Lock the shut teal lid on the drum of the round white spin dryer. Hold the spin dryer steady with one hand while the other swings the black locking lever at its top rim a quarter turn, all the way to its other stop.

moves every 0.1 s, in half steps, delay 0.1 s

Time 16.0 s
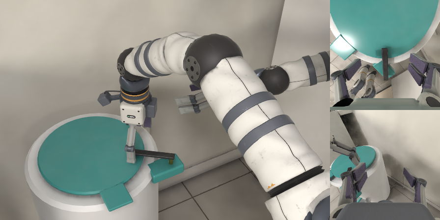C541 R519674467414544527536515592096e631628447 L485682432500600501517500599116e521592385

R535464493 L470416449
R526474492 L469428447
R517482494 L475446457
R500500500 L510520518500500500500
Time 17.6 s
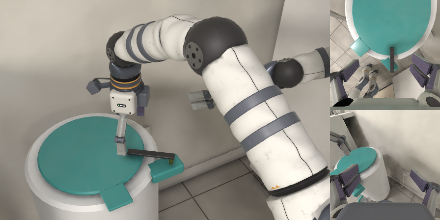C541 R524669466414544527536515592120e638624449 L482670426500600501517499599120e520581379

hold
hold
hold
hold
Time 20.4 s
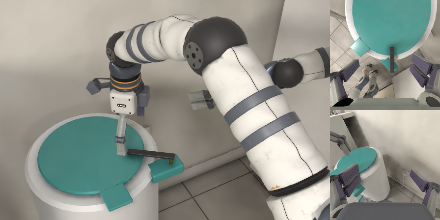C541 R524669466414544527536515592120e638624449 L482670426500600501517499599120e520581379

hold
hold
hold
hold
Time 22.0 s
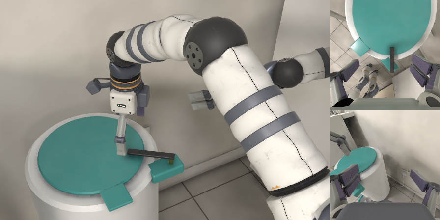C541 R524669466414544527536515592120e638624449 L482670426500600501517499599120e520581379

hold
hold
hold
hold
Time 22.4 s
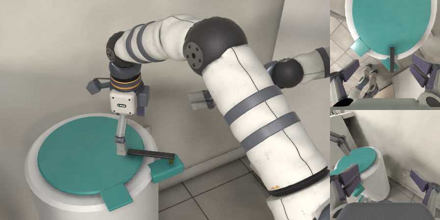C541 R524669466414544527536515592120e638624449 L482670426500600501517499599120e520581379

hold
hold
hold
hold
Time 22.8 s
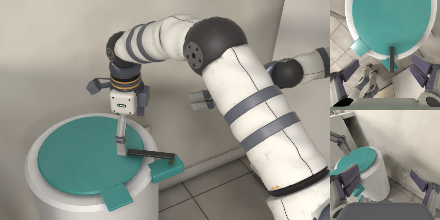C541 R524669466414544527536515592120e638624449 L482670426500600501517499599120e520581379

hold
hold
R497498501 L499498497
R475492506 L493484489
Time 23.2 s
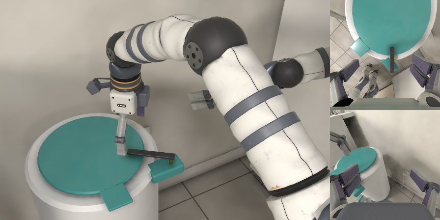C541 R524669466414544527536515592120e638624449 L482670426500600501517499599120e520581379

R453486512 L486470480
R449484511 L486466477
R460486509 L490474482
R480492507 L494486490
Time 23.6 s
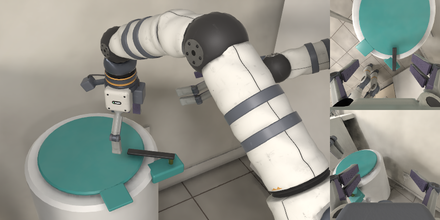C541 R516667468414544527536515592120e630621448 L480665422500600501517499598120e520578376

hold
hold
hold
hold
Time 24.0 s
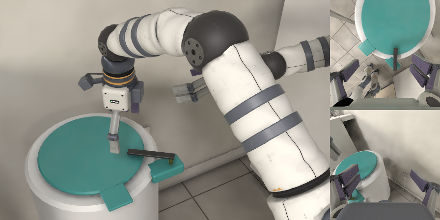C541 R514666468414544527536515592120e627619447 L479663421500600501517499599120e519577375

hold
R500500500
hold
hold
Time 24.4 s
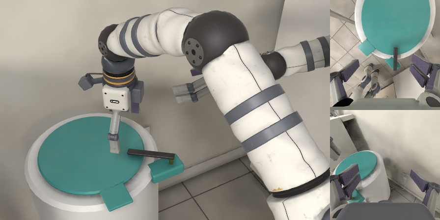C541 R514666468414544527536515592120e627619447 L479663421500600501517499598120e519577375

hold
hold
hold
hold
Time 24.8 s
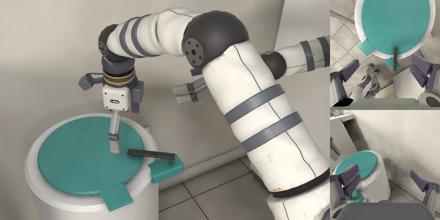C541 R514666468414544527536515592120e627619447 L479664421500600501517499598120e519577375

hold
hold
hold
hold
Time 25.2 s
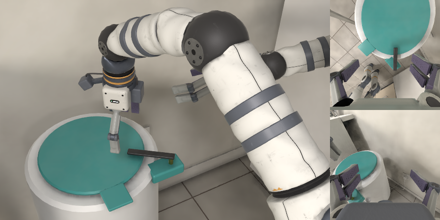C541 R514666468414544527536515592120e627619447 L479664421500600501517499598120e519577375

hold
hold
hold
hold
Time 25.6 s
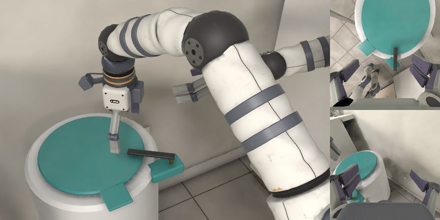C541 R514666468414544527536515592120e627619447 L479664421500600501517499598120e519577375

hold
hold
hold
hold
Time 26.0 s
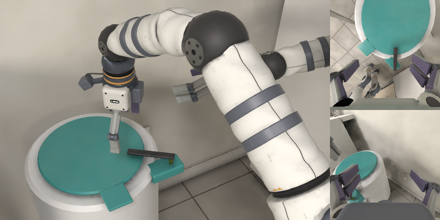C541 R514666468414544527536515592120e627619447 L479664421500600501517499598120e519577375

done
